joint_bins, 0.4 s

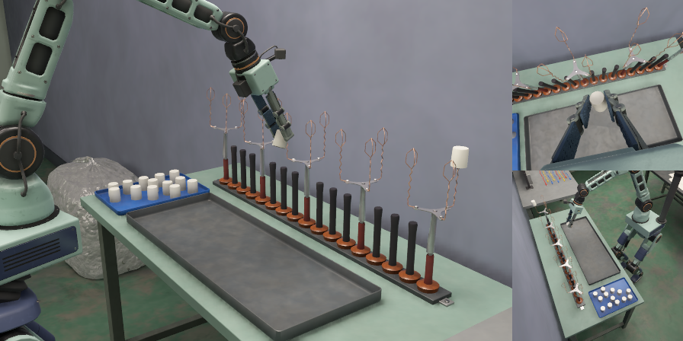R joints 16 19 -6 97 2 37 -11, 592 -222 313, 41 -18 -89, -22 -97 9, 32. Torso joints 303. Base. Camera -505 -1156 696, 70 64 -32, 67 -74 -2

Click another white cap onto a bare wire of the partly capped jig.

151 140 120 100 137 132 118 0 128 128 128 128
